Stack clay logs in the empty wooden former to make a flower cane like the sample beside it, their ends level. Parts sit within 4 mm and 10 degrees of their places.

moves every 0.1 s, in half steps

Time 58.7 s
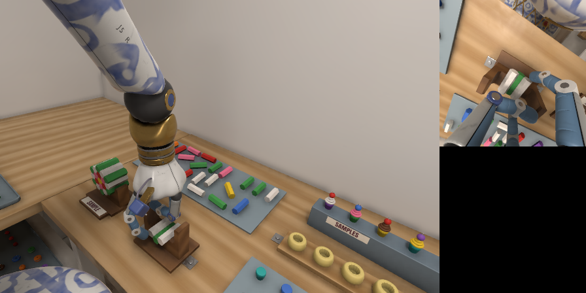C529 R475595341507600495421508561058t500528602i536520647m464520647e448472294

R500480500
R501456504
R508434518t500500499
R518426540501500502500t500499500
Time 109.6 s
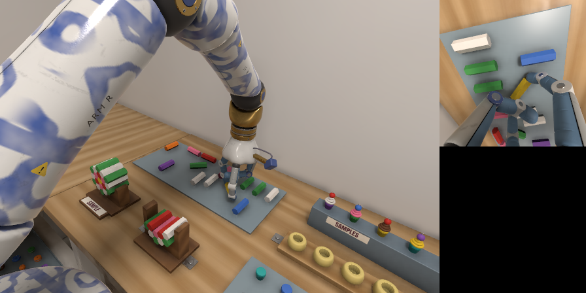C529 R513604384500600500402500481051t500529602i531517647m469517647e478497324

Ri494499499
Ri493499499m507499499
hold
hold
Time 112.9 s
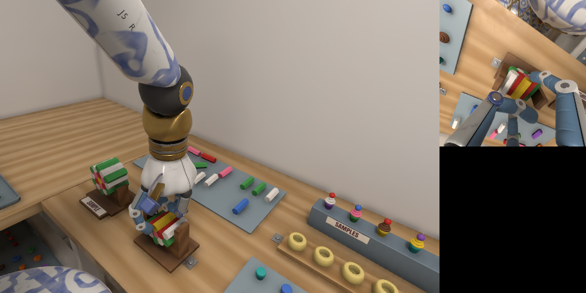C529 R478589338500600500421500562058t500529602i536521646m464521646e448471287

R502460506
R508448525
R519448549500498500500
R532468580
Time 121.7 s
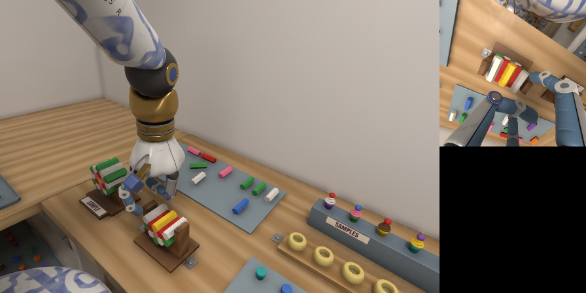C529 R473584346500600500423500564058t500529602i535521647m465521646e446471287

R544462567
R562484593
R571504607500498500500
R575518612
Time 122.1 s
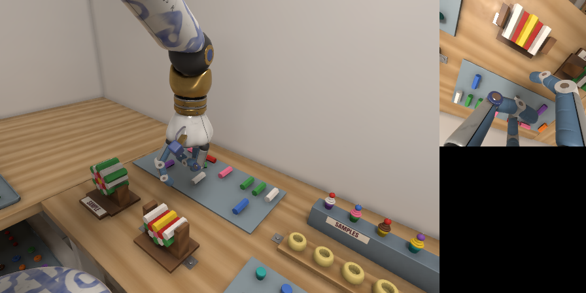C529 R486582365499600499423500563058t500529602i535521647m465521646e454475300

R575524614
R575526614
R574528610501498497500
R567532602
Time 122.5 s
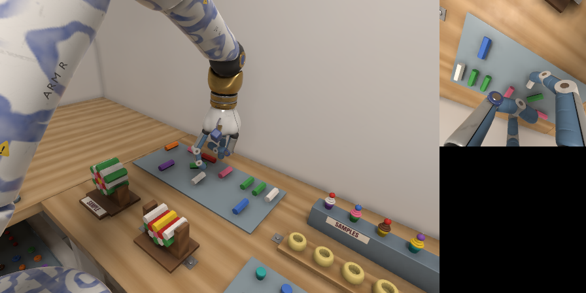C529 R502587389499600498422500563058t500529602i535521647m465521646e466489321

R555532587
R541532562e524562551
R527532541e514544535
R514526523e507526519
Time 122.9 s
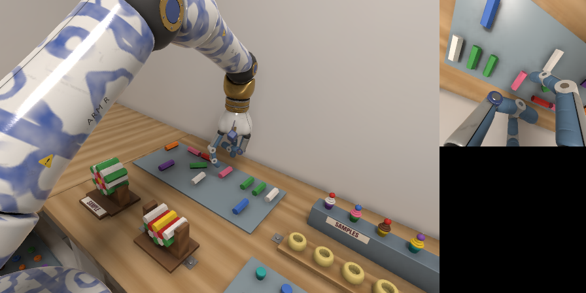C529 R510594401500600499422500563058t500529602i535521647m465521646e472503333

R505518507
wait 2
R500500500
hold
R500502500
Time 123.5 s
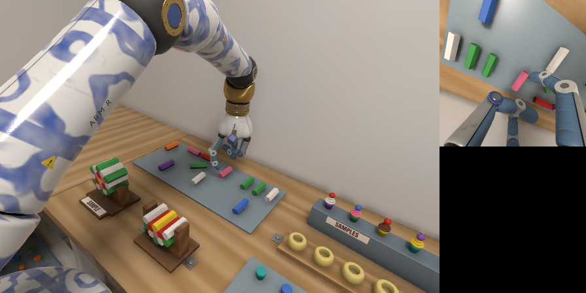C529 R510596401500600500422500563058t500529602i535521647m465521646e473504334

R500514500
R497528499
R497532499
R500530500
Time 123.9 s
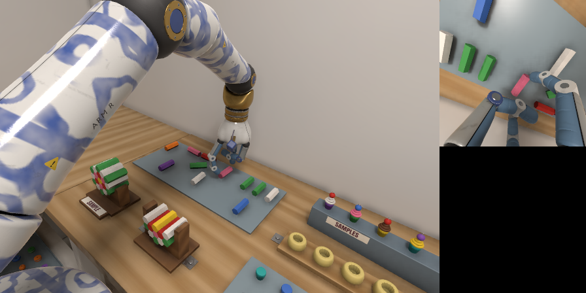C529 R509601401500600500422500563058t500529602i535521647m465521646e473506335

R500522500
R500514500
hold
hold
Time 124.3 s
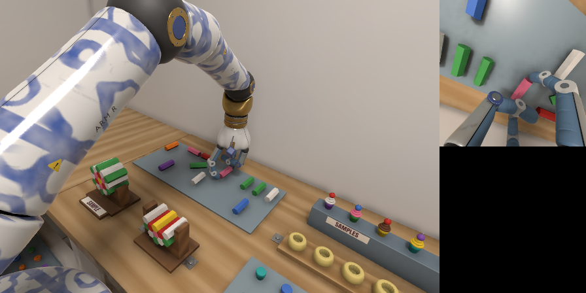C529 R509604401500600500422500563058t500529602i535521647m465521646e474507336

hold
hold
Ri496497500m504498500
hold
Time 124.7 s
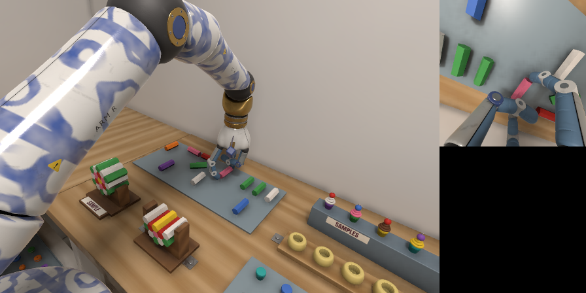C529 R510604401500600500422500563056t500529602i534520647m466520646e474507335

Rm504498500
Ri496498500m504497500
Ri496498500
Ri495498500
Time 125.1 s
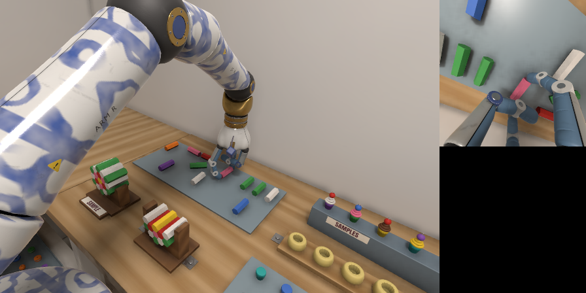C529 R510604401500600500422500563052t500529602i531518647m468518647e474507335

Ri495498499m504498500
Ri494498499
Ri493499499m505500500
Rm507500499
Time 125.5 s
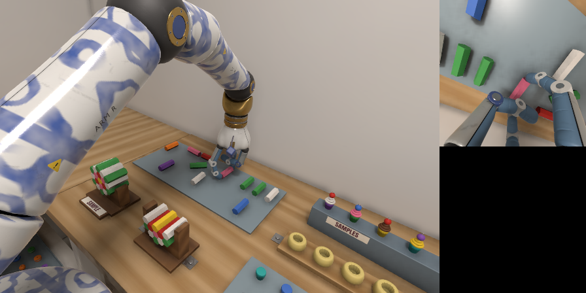C529 R509604401500600500422500563051t500529602i530517647m468517647e474507335

Rm508500498
hold
R499498498
R497482492
R491462480
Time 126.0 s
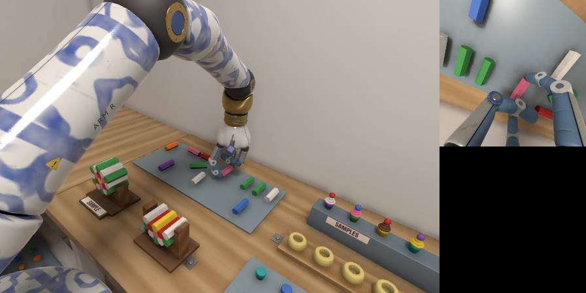C529 R509602400500600500422500563051t500529602i531517647m469518647e473506335

R475450447
R462448414
R452452392
R447460383
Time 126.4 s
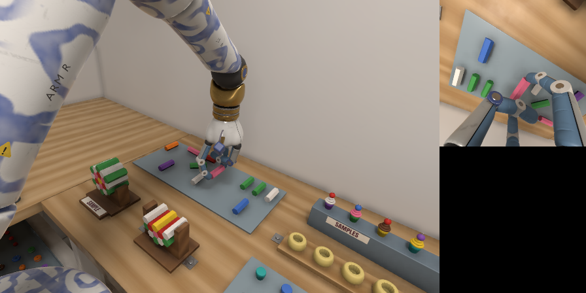C529 R501591381501600501422500563051t500529602i531517647m469518647e467489321

R446468379
R445472377
R446474379
R448478385
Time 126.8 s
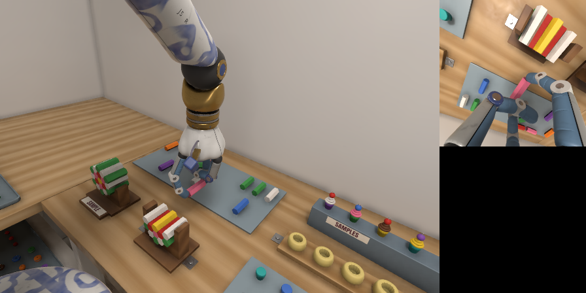C529 R489585356501600501422500563051t500529602i531517647m469518647e456475301

R453486396499500503500
R460494410
R470506430
R477514451
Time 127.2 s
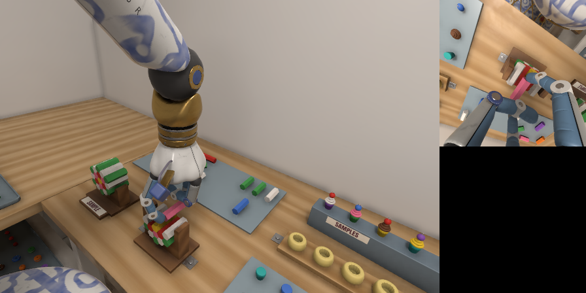C529 R482585339500600501422500563051t500529602i531517647m469518647e447470285

R488520472
R497518491
R500512500
hold
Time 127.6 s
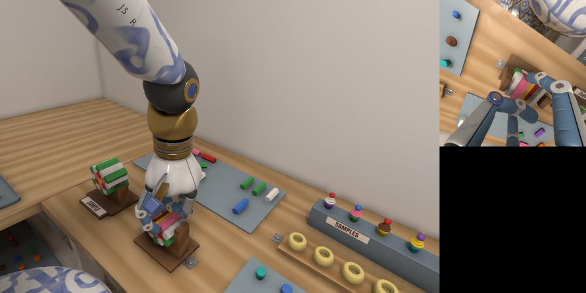C529 R481588337500600500422500563051t500529602i531517647m469518647e447470285

hold
hold
Ri504502500m496502500
hold
Ri504503500m496503500
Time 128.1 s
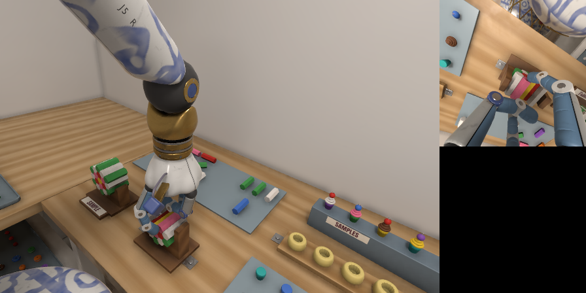C529 R481588337500600500422500563055t500529602i534519647m466519647e447470285

Ri504503500m497502500
hold
Ri501501499m499500500
hold
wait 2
